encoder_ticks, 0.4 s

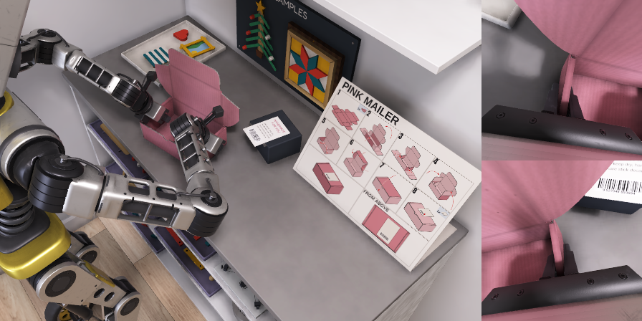R joints 57 40 -79 103 33 -66 62, 518 -137 27, 56 8 -83, 13 -99 0, 9. L joints 66 25 -93 102 34 -80 91, 484 69 22, 53 6 -85, 12 -99 1, 14. Torso joints 457. Base. Camera -92 -868 1090, 45 46 -77, 71 -70 -1
2697,2503,1146,3222,2429,1294,2754,9,2803,2335,987,3205,2435,1133,3085,14,457,0,0,2048

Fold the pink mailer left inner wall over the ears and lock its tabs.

2688,2505,1141,3215,2425,1307,2753,0,2803,2336,983,3215,2407,1120,3101,14,456,0,0,2048
